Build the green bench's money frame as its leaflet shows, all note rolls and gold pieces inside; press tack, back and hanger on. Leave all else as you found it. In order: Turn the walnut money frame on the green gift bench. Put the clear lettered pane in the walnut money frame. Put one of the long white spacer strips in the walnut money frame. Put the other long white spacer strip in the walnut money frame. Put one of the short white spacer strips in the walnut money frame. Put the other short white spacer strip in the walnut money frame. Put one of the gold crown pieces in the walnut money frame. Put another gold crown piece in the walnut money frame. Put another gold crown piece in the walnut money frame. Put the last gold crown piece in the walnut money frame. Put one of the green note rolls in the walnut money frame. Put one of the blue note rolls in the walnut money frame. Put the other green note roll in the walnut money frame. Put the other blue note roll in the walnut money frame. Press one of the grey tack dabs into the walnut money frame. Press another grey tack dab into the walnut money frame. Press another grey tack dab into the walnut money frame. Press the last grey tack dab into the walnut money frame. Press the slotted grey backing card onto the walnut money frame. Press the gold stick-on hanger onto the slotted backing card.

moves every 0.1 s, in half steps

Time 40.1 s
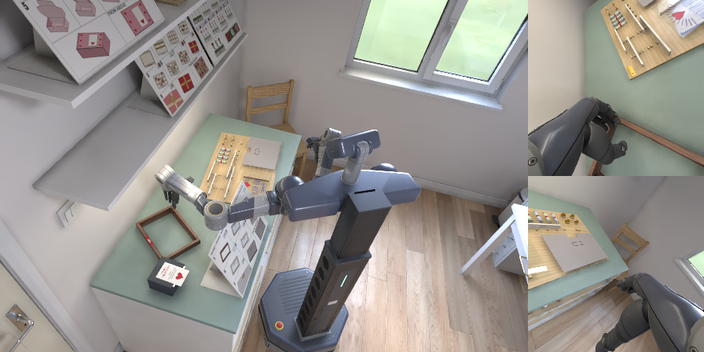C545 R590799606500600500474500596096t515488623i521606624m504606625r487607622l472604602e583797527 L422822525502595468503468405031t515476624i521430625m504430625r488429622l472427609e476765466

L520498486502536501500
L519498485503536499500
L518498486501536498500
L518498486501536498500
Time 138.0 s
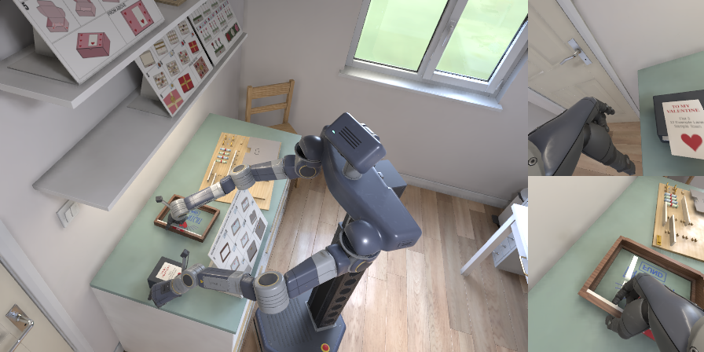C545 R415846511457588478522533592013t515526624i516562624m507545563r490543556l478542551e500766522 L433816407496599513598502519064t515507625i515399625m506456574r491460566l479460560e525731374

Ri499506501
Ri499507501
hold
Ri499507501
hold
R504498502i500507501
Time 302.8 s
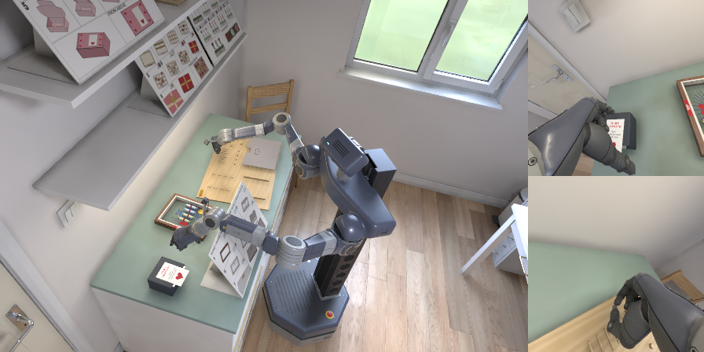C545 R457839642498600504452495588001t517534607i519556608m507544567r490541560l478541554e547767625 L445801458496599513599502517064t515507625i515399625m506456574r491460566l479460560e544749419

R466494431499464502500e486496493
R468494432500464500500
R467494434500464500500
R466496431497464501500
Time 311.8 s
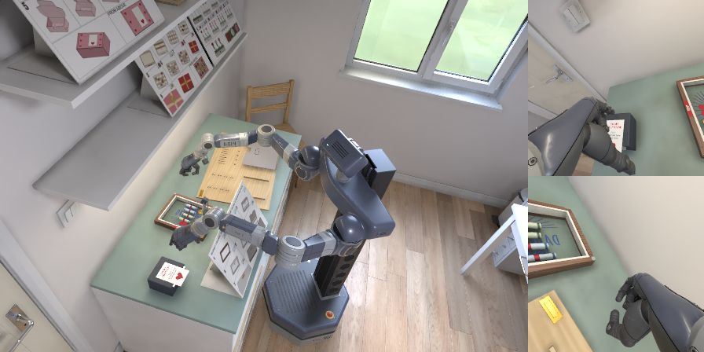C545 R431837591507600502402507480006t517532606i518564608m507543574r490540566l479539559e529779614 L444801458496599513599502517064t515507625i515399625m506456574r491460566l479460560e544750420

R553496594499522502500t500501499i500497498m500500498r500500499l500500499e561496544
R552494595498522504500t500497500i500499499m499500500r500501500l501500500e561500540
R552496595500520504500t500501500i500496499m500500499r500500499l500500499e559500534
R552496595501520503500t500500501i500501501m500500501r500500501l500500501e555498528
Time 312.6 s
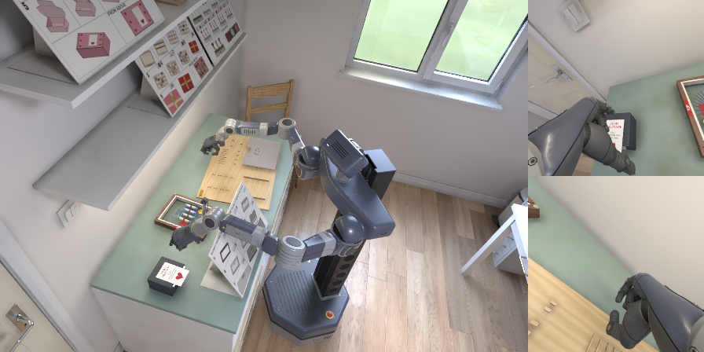C545 R453836634502600500401502513007t517531606i518562608m506543574r490540566l478539560e556778629 L444802458496599513599502517064t515507625i515399625m506456574r491460566l479460560e544751420

R553502594501522503500
R551504593501522503500t500499500i500501500e535502510
R551504593501522503500
R550502595501522503500
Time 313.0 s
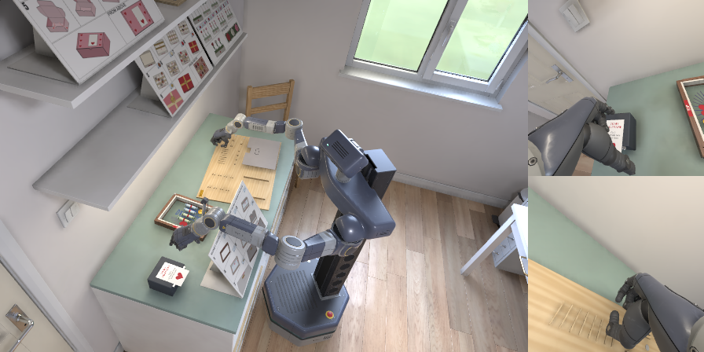C545 R464837655500600500404500529008t517531606i518563608m506543574r490540566l478539560e566779631 L444802458496599513599502517064t515507625i515399625m506456574r491460566l479460560e544751420

R553504594501520503500
R553504594503520504500e519510502
R553506594503522504500e514506502
R551504593503522504500e506510501
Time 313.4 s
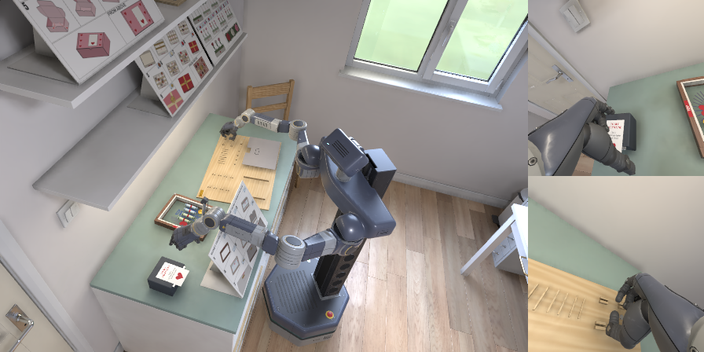C545 R475839676498600501410498544008t517531606i518563608m506543574r490540566l478539560e571781632 L444801458496599513598502517064t515507625i515399625m506456574r491460566l479460560e543750419

R549504589501522503500e496514500
R546502586501520503500t500499500e490506498
R538504564502514501500e485510499
R524500542502510501500
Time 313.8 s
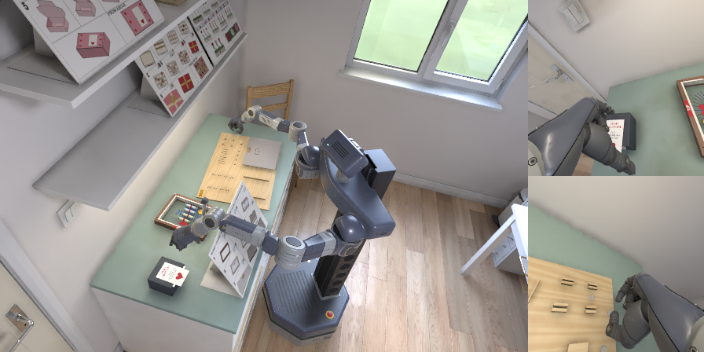C545 R485840694497600502418496556009t517530606i518563608m506543574r490540566l478539560e570784631 L444802458496599513599502517064t515507625i515399625m506456574r491460566l479460560e543751420

R513500519
R505498504502502501500
hold
hold
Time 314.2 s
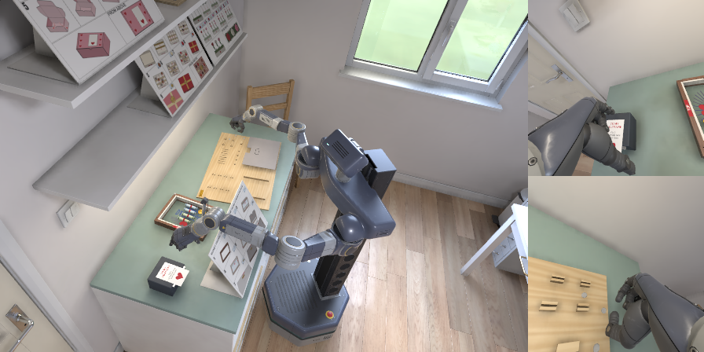C545 R486840697496600502419496559009t517530606i518563608m506543574r490540566l478539560e569785631 L444802458496599513599502517064t515507625i515399625m506456574r491460566l479460560e543751419

hold
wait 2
R501512498
R498528499
R498536499
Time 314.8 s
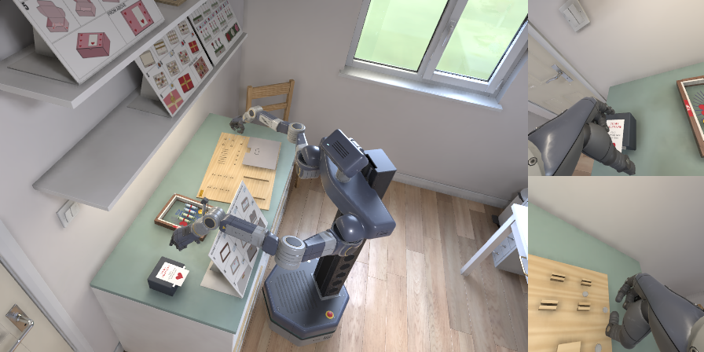C545 R486843697496600503419496559009t517530606i518563608m506543574r490540566l478539560e568786631 L444802458496599513599502517064t515507625i515399625m506456574r491460566l479460560e543750419

R499536497
R501532498
R501524498
R501510498
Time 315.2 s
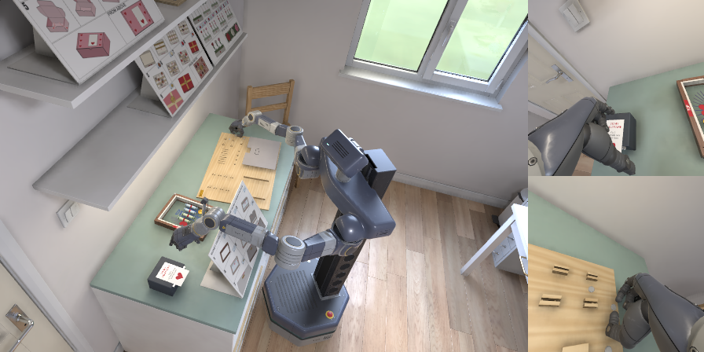C545 R485851697497600503419496559009t517530606i518563608m506543574r490540566l478539560e567791630 L444802458496599513599502517064t515507625i515399625m506456574r491460566l479460560e543750419

hold
R504502497
Rt500504501i500496500
Ri500495500
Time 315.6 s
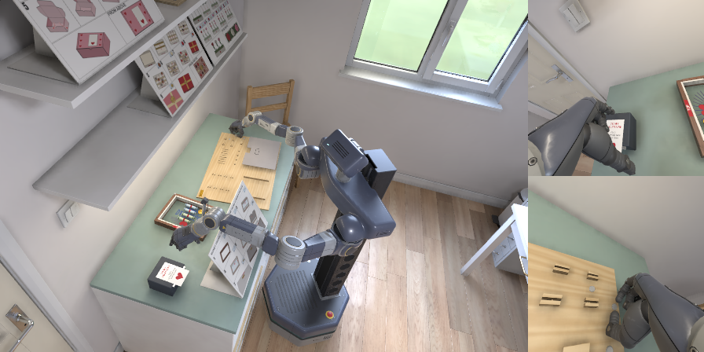C545 R485851697496600503419495559006t517531606i518562608m506543574r490540566l478539560e567791630 L444802458496599513599502517064t515507625i515399625m506456574r491460566l479460560e543750419

Rt500504501i500495500
Rt500503500i500495500
Ri500495500
Rt500502500i500495500
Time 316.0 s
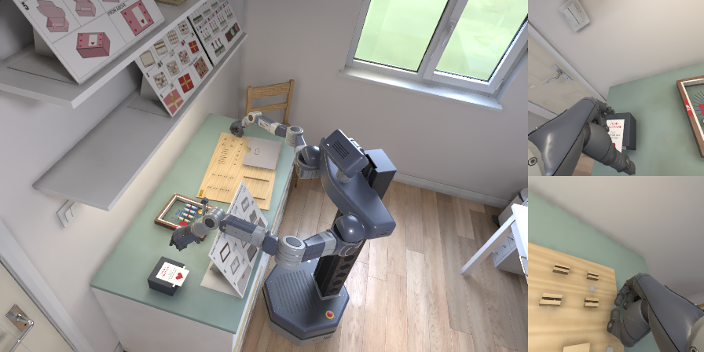C545 R485851697496600503419495559000t517535606i519556608m506543574r490540566l478539560e567791630 L444802458496599513599502517064t515507625i515399625m506456574r491460566l479460560e543751420

Rt500499500i500499500
Rt501501499i501498499r500500499l501500499
Rt501502498i501497498m500500497r500500497l501500497
hold
Rt500503499i500496499m500500497r500500497l501500497
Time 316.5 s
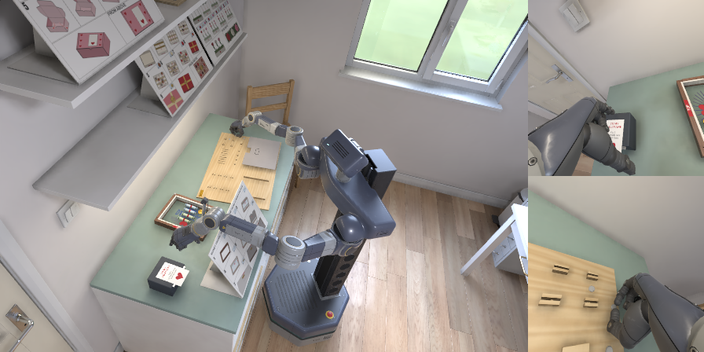C545 R485851697496600503419495559000t518535606i519556608m506543572r490540564l479539557e567791630 L444802458496599513599502517064t515507625i515399625m506456574r491460566l479460560e543751420

Rm500500497r500500497l500500497
hold
R503500499i501496498m500500497r500500497l500500498
R503492499
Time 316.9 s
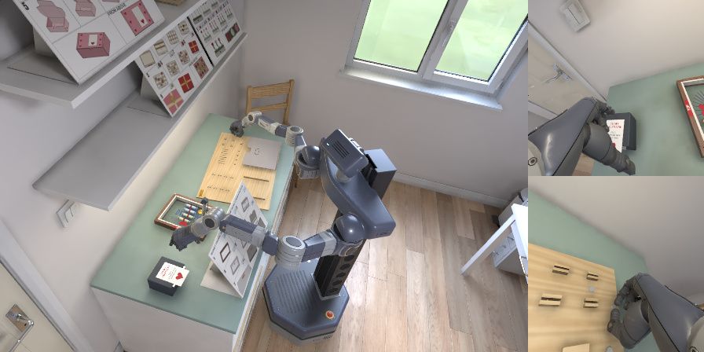C545 R485851697496600503419495559000t517534606i519555608m507543568r490540561l479539554e567791630 L444802458496599513599502517064t515507625i515399625m506456574r491460566l479460560e543751419

R504478497m500500497r500501498l500501498
R502460496
R502452492500496500500e507468503
R501460470500486500500t501504498m500501498r499501499l500501499e522476504
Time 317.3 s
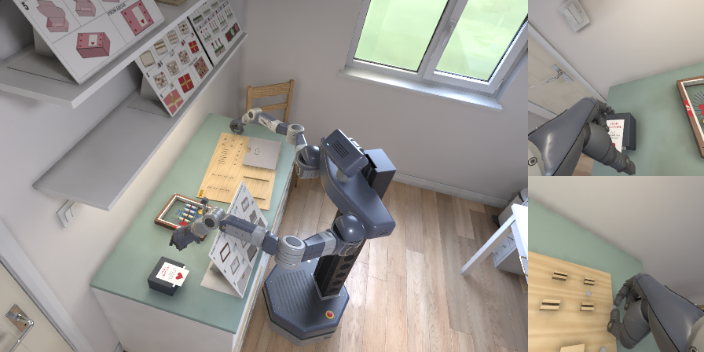C545 R485844696496600503418496558000t517534606i519555608m507543566r490541559l479540553e568786631 L444802458496599513599502517064t515507625i515399625m506456574r491460566l479460560e543751419

R498474444500474500500e534494503
R496484429500466500500e531502504
R496490425500464500500e530504501
R495494420500464500500e529508498
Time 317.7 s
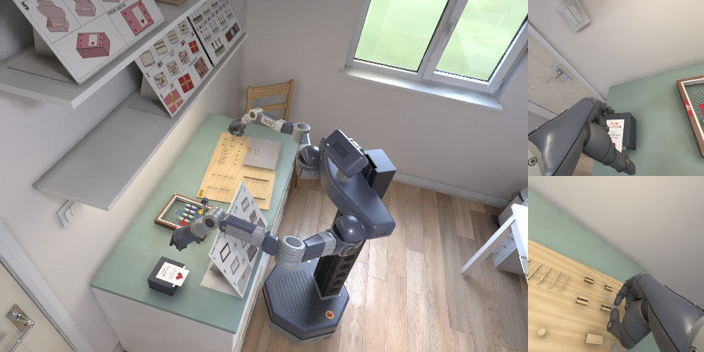C545 R484840683496600502407496537001t518534606i519555608m507544564r490542558l478541552e576786632 L444802458496599513599502517064t515507625i515399625m506456574r491460566l479460560e543751420

R494494420499462502500e521512499
R495494420497462501500e513510500
R495494422498464499500
R495494422500464500500
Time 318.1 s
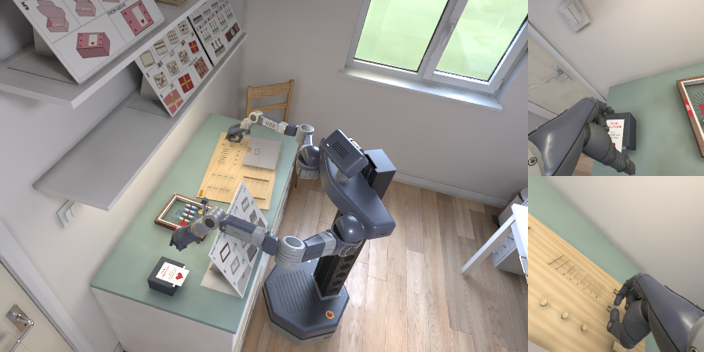C545 R482840665496600501401496510001t518534606i519555608m507544564r490542558l478541552e581788631 L444802458496599513599502517064t515507625i515399625m506456574r491460566l479460560e543751420

R495494420500462500500
R495494420498462499500e496508498
R495494422498462499500e494502499
R495494422499462502500e491504500
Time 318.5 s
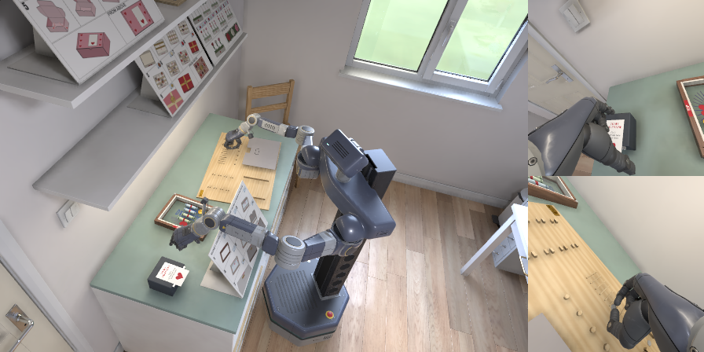C545 R481839648496600500402496481001t518534606i519555608m507544564r490542558l478541552e581789631 L444802458496599513599502517064t515507625i515399625m506456574r491460566l479460560e543751420

R495494420500464500500
R495494420500464500500
R495496420498462499500
R495496422498462499500e471504500
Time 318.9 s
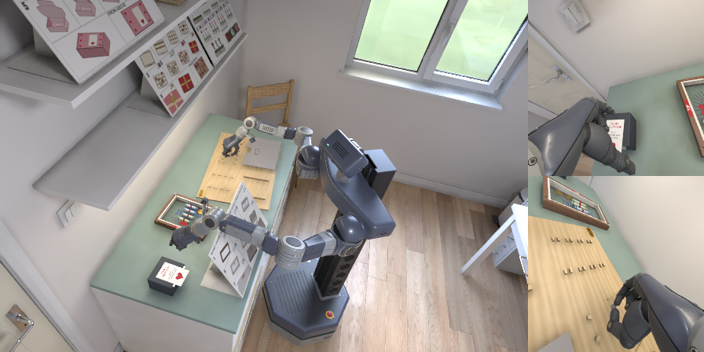C545 R479838631496600498411496454001t518534606i519555608m507544564r490542558l478541552e579791631 L444802458496599513599502517064t515507625i515399625m506456574r491460566l479460560e543751420

R493496421500464500500e471500500
R495498420500464500500e470502499
R495498420497462501500e466506497
R495498420500462500500e464506496
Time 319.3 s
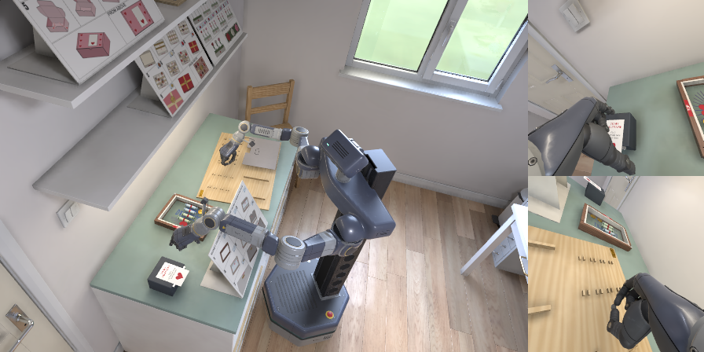C545 R478838613497600497428496431001t518534606i519555608m507544564r490542558l478541552e573792631 L444802458496599513599502517064t515507625i515399625m506456574r491460566l479460560e543751420

R495498422500464500500e458504496
R495500422500464500500e459504494
R495500420500462500500e453504491
R495500420500462500500e448504489
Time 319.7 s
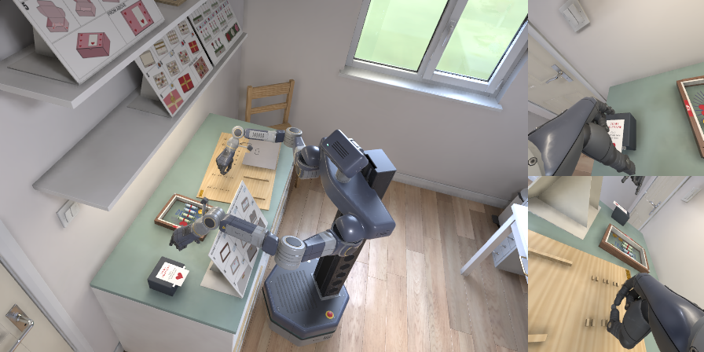C545 R476838596498600497450496414001t518534606i519555608m507544564r490542558l478541552e564792629 L444802458496599513599502517064t515507625i515399625m506456574r491460566l479460560e543751420

R495500422500464500500e444500487
R493500421498464499500e441500483
R493502421500464500500e439500480
R495502420500462500500e440502476
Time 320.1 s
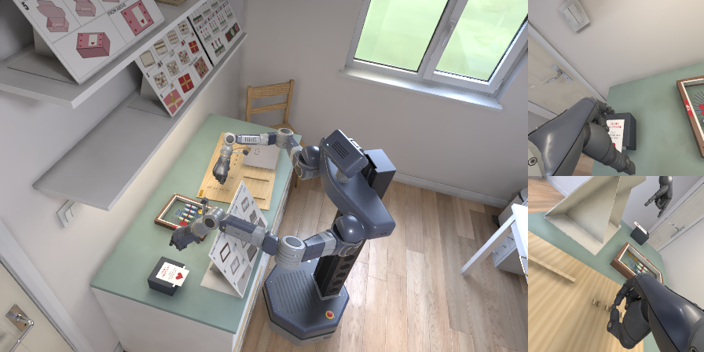C545 R474839579499600496476496403001t518534606i519555608m507544564r490542558l478541552e552792626 L444802458496599513599502517064t515507625i515399625m506456574r491460566l479460560e543751420

R495500420499462502500e438500473
R495500420499464502500
R495502422500464500500
R495502422500464500500
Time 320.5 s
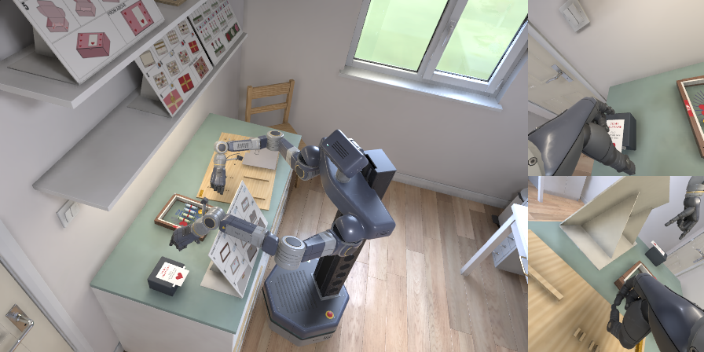C545 R473839562500600496504496400001t518534606i519555608m507544564r490542558l478541552e538793619 L444802458496599513599502517064t515507625i515399625m506456574r491460566l479460560e544750420

R495502420500464500500e434496453
R495502420500462500500e433494446
R496500425500464500500e438492444
R497500437500470500500
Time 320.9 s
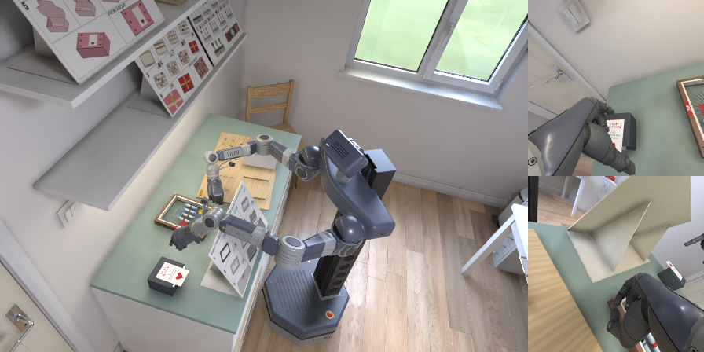C545 R471840545502600496532496405001t518534606i519555608m507544564r490542558l478541552e524792609 L444802458496599513599502517064t515507625i515399625m506456574r491460566l479460560e544750420

R498500453500478500500
R501500474500488500500
hold
hold
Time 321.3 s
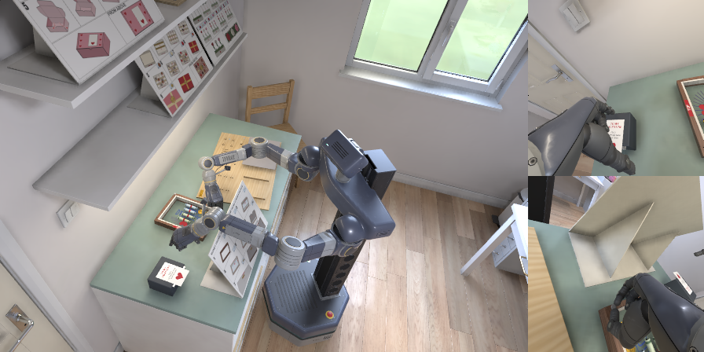C545 R471840538502600496542496409001t518534606i519555608m507544564r490542558l478541552e520792603 L444802458496599513599502517064t515507625i515399625m506456574r491460566l479460560e544750420

R502498501
hold
hold
hold
R504508497
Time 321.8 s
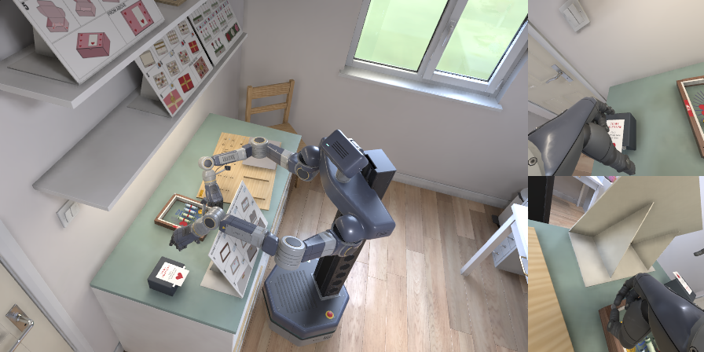C545 R471840538502600496542496409001t518534606i519555608m507544564r490542558l478541552e520792603 L444802458496599513599502517064t515507625i515399625m506456574r491460566l479460560e544750420

R504516495
R503518493499500502500
R503516495
R504516497
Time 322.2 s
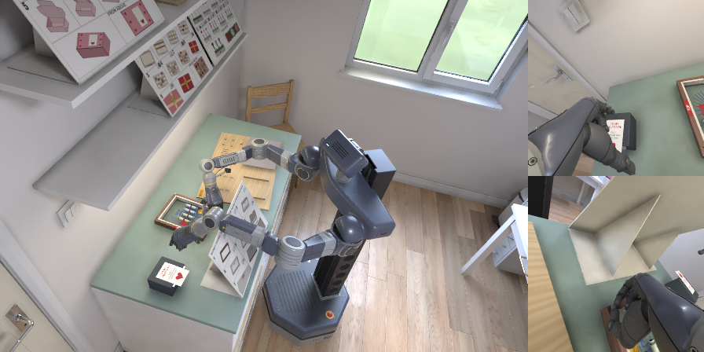C545 R471844537501600496542496409001t518534606i519555608m507544564r490542558l478541552e520794603 L444802458496599513599502517064t515507625i515399625m506456574r491460566l479460560e544750420

R503512499
R502506501
Rt499503499i500497499r500501499
Rt500501500i500499500r500501500
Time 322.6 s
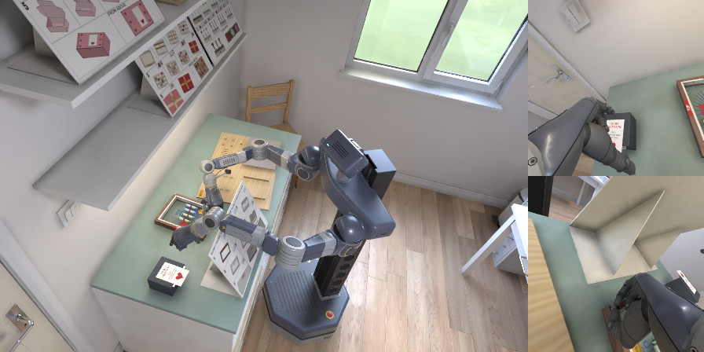C545 R471846537501600496542496409001t518534606i519555608m507544564r490542558l478541552e520795603 L445802458496599513599502517064t515507625i515399625m506456574r491460566l479460560e544750420

Rt500499500i500501500r500499500
Rt500498500i500502500r500499500
Rt500499500i500501500
R503500499t500497501i500502501
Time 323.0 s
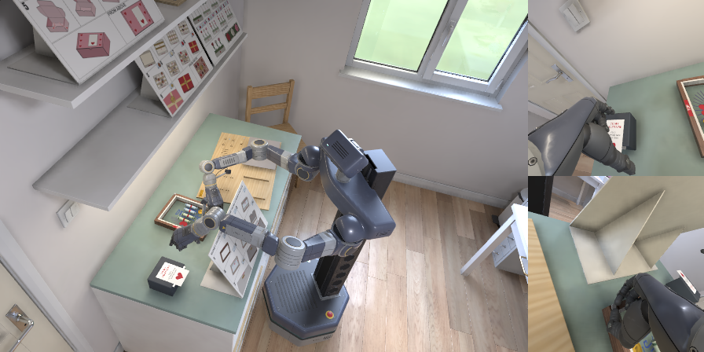C545 R471846537501600496542496409001t518534605i519556607m507544564r490541558l478541552e520795603 L444802458496599513599502517064t515507625i515399625m506456574r491460566l479460560e543750420

Rt500496501i500503501
Rt500495501i500504501
hold
Rt500496501i499503500
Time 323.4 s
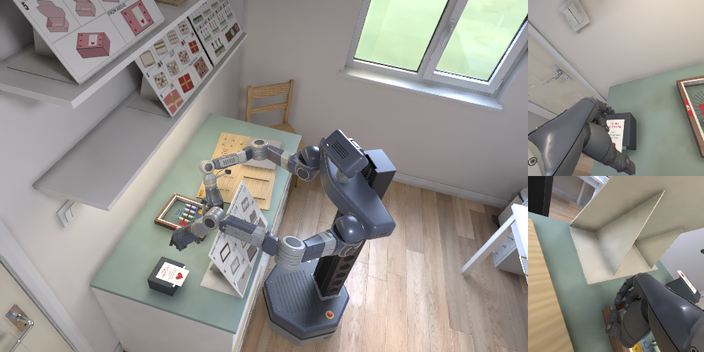C545 R471846537501600496542496409005t518532605i519559608m507544564r490541558l478541552e520795603 L444802458496599513599502517064t515507625i515399625m506456574r491460566l479460560e544750420

hold
Rt499496501i499502501
Rt499498501i500501500m500499510r500499508l501498508
R500498500t499501500i500498499m500499509r500499507l501498507
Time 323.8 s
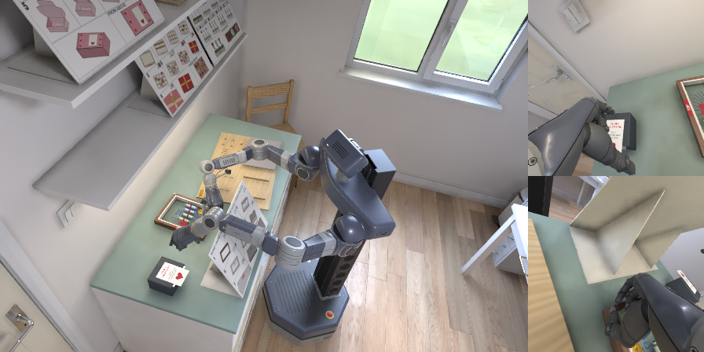C545 R471846537501600496542496409008t518530606i518561607m507544566r490541559l479540553e520795603 L444802458496599513599502517064t515507625i515399625m506456574r491460566l479460560e544750420

R500492504504500502500t500503500i501497499m500500503r500500502l500500502
R499486506507500503500t500503499m500500497r500500497l500500497
R498486513514500507500t500502499i500498499r500500497l501500497e495472502
R499494517518500509500t499500501i499503501m500500505r500501503l500500502e493468501
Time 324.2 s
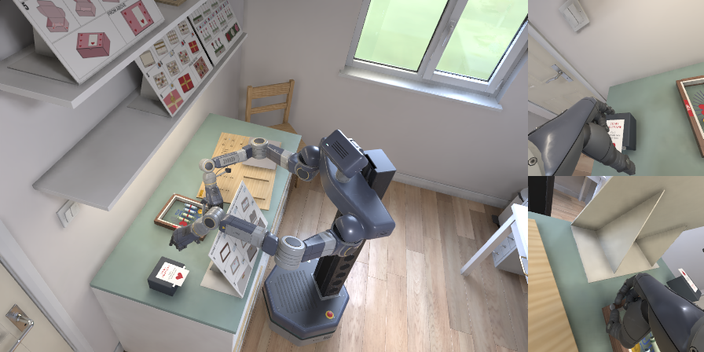C545 R470844539499600502542502409003t518533605i519558606m507543569r490540561l479539555e520792603 L444802458496599513599502517064t515507625i515399625m506456574r491460566l479460560e544750420

R498504513514500507500l500500503e495484497
R499512506509500504500l500499503
R501518503r500500502l500500502
R501522503
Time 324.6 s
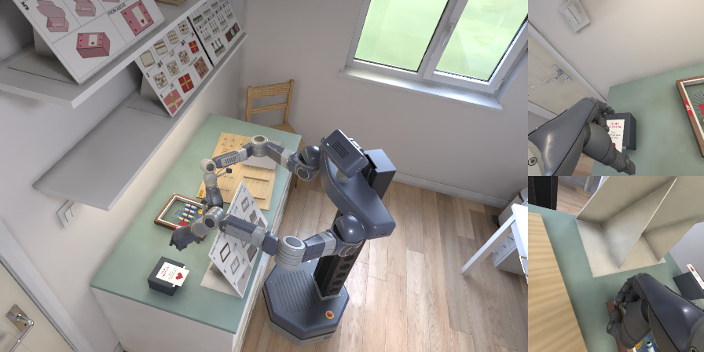C545 R469845541495599509542510410004t517533606i518560606m507543574r490541565l478539559e519790603 L444802458496599513599502517064t515507625i515399625m506456574r491460566l479460560e544750420

R499528502r500499501
R497532505
R498530508
hold
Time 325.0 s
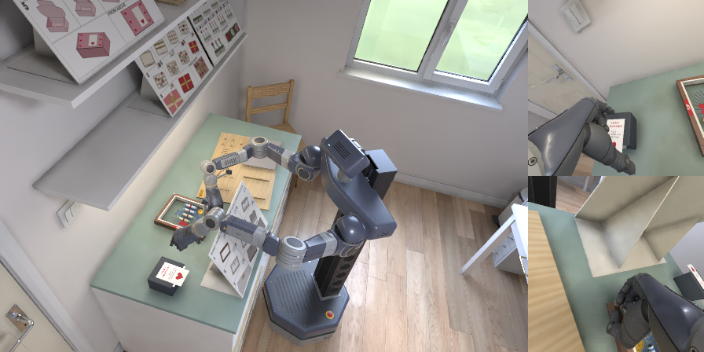C545 R470847540495600508542510410003t517532607i519557601m507544575r490540566l478539559e519791603 L445801458496599513598502517064t515507625i515399625m506456574r491460566l479460560e543750420

R498526510i498505508
Rt500501500
R498524510i498506509
R499512511i498507510
R499498511i498507510
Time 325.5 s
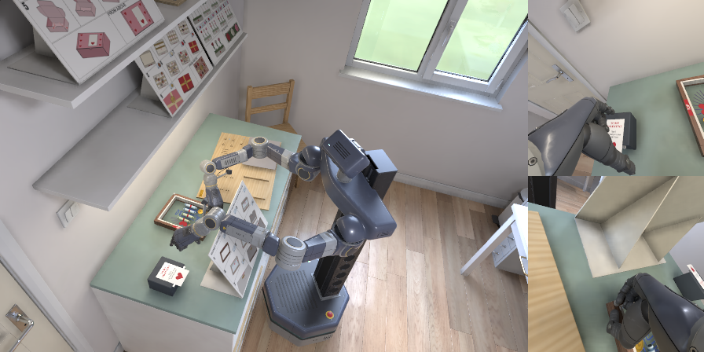C545 R470846541495600509542510410003t518533607i519558603m507544575r490540566l478539559e519791603 L445802458496599513599502517064t515507625i515399625m506456574r491460566l479460560e543751420

R500484509i498507509e500482504
R502474505502502501500i498508509
R505468513500510500500i498506505
R506468525499520502500i500499499
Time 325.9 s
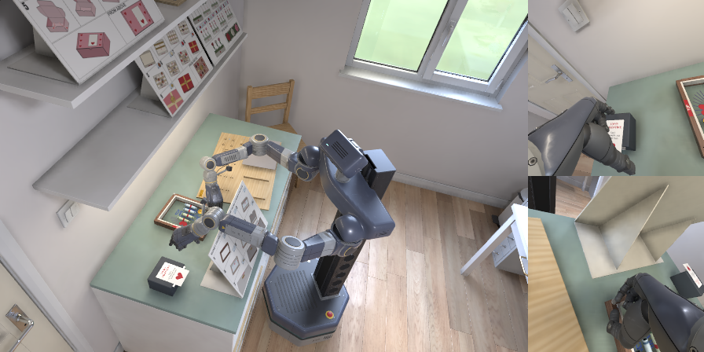C545 R469841543496599510539510408007t518533607i517567614m507544575r490540566l478539559e520788605 L444802458496599513599502517064t515507625i515399625m506456574r491460566l479460560e543751420

R506478538499528502500i501496496
R505490546497534501500t500499500i501495494
R503496550497536501500i501497496e543498540
R503498550500536500500
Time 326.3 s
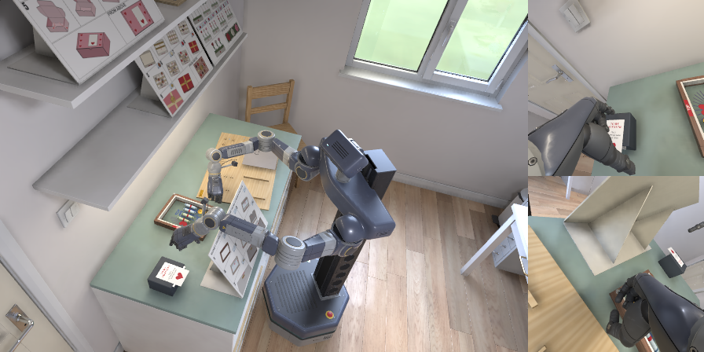C545 R470839553497600509515509402005t518533606i518562608m507544575r490540566l478539559e529787614 L444802458496599513599502517064t515507625i515399625m506456574r491460566l479460560e544750420

R504496548500536500500
R505496546497536501500
R504498548497538501500
R504498548499538502500
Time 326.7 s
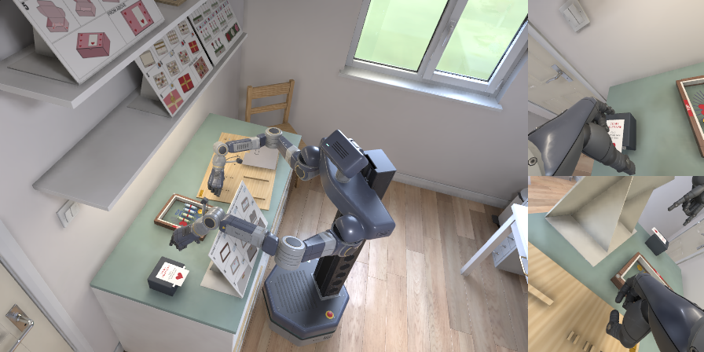C545 R470838564500600508487508401006t517532606i518562608m507544575r490540566l478539559e539788621 L444802458496599513599502517064t515507625i515399625m506456574r491460566l479460560e544751420

R504496548499536502500e542492524
R506496549499536502500
R506496549499536502500
R504496548498536499500
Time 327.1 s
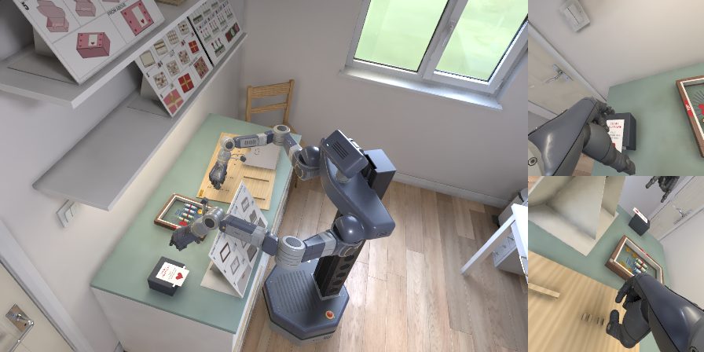C545 R471838575501600507460507409006t517532606i518562608m507544575r490540566l478539559e549787626 L444802458496599513599502517064t515507625i515399625m506456574r491460566l479460560e544751420

R504496548498536499500
R504496548499536502500i500501500
R506498549499536502500e541492512
R506498549499536502500e537488511
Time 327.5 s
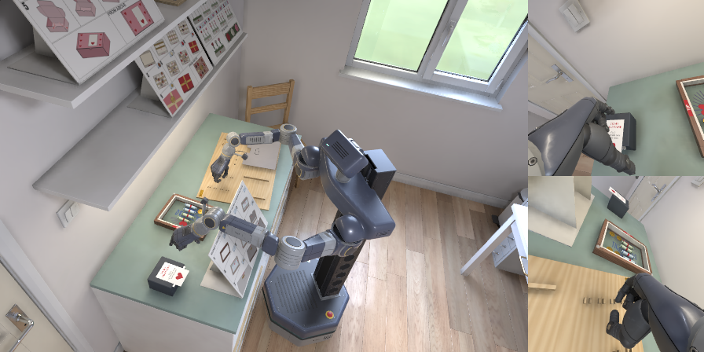C545 R472837586502600505436506423006t518532607i518562608m507544575r490540566l478539559e558786629 L444802458496599513599502517064t515507625i515399625m506456574r491460566l479460560e544751420

R504496548499536502500e532490508
R505496546499536502500e528492507
R504498548499536502500e526488506
R504498548500536500500t500499500e524488505
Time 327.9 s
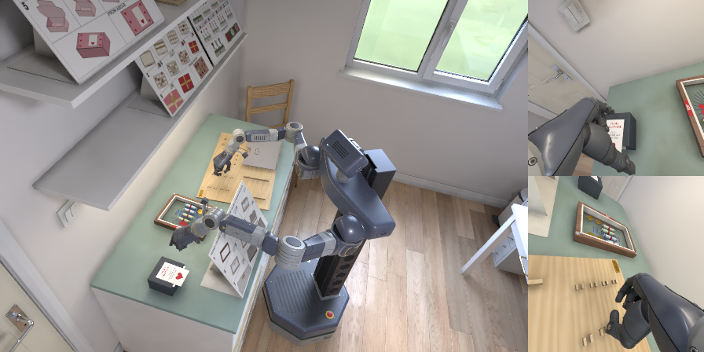C545 R472837596503600504418504443006t518532606i518562608m507544575r490540566l478539559e566784631 L444802458496599513599502517064t515507625i515399625m506456574r491460566l479460560e543751420

R506496549500536500500e522488504
R506498547499536502500
R504498548499536502500
R503496550501536503500
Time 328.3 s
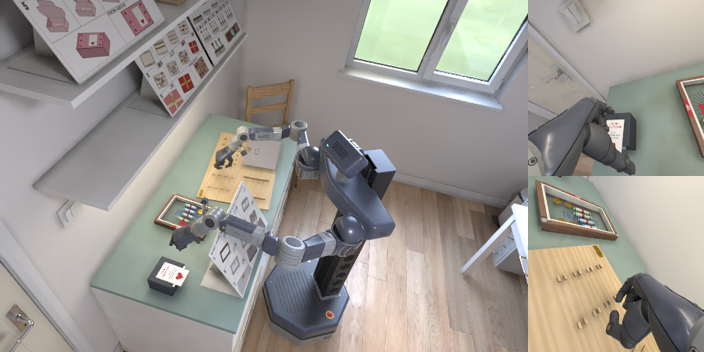C545 R473837607503600502405503468007t517531606i518562608m507544575r490540566l478539559e572782632 L444802458496599513599502517064t515507625i515399625m506456574r491460566l479460560e544751420

R504498548501536503500
R506500547500536500500e515482501
R506500549500536500500e508480502
R503498550501538503500e504480500
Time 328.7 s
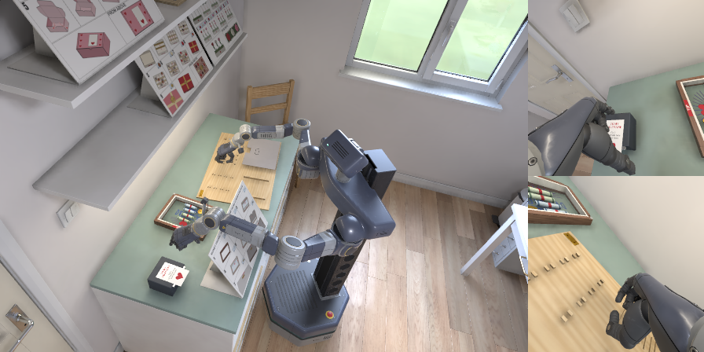C545 R473837618503600501400503495007t517531606i518562608m507544575r490540566l478539559e575779632 L444801458496599513599502517064t515507625i515399625m506456574r491460566l479460560e543750420

R504500548501538503500
R505498546502536501500
R504498548502536501500
R504500548501536503500
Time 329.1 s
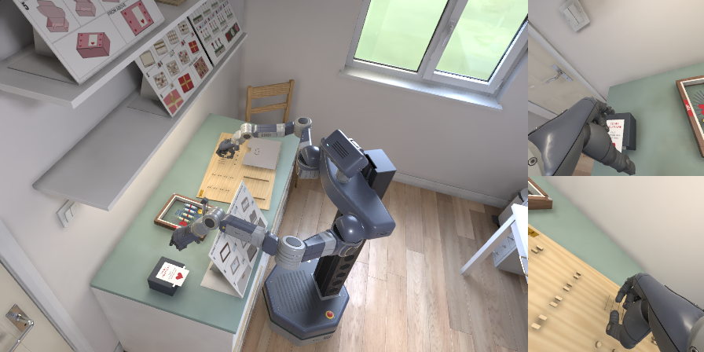C545 R474837629502600501403502524007t517531606i518562608m507544575r490540566l478539559e576776632 L444802458496599513599502517064t515507625i515399625m506456574r491460566l479460560e543751420

R506500547501536503500
R506500547502536501500
R504502548502536501500e483486499
R504502548502536501500t500499500i500501500e483486499
